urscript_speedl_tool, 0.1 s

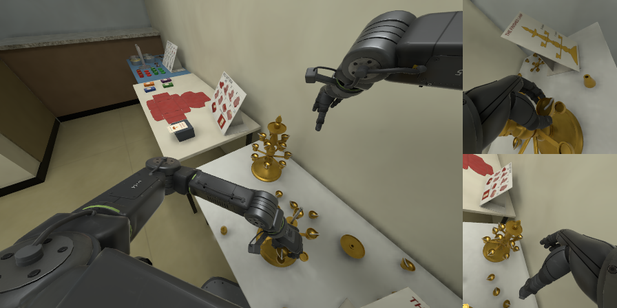R 237 234 369, 0 100 0, 32 0 95, 81, tips 13 -10 103, 18 89 104, 3 90 105, -11 90 102, -24 88 86. L 156 536 118, -1 100 0, -94 -1 35, 30, tips 12 -16 105, 20 -59 106, 5 -58 105, -8 -36 47, -18 -35 43. Base. Camera 1440, 0 72 70, 100 0 0

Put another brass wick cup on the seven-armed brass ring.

speedl(in_tool([0.000, 0.000, 0.000, 0.00, 0.00, 0.00]), a=5) # right
rq_move(0) # right
set_thumb([0.000, 0.000, 0.000]) # right
set_index([0.000, 0.000, 0.000]) # right
set_middle([0.000, 0.000, 0.000]) # right
set_ring([0.000, 0.000, 0.000]) # right
set_little([0.000, 0.000, 0.000]) # right
speedl(in_tool([0.000, 0.000, 0.000, 0.00, 0.00, -0.02]), a=5) # left
rq_move(208) # left
set_thumb([0.000, 0.000, 0.000]) # left
set_index([0.004, 0.009, -0.008]) # left
set_middle([0.000, 0.000, 0.000]) # left
set_ring([0.000, 0.000, 0.000]) # left
set_little([0.000, 0.000, 0.000]) # left
set_base([0.000, 0.000, 0.00])
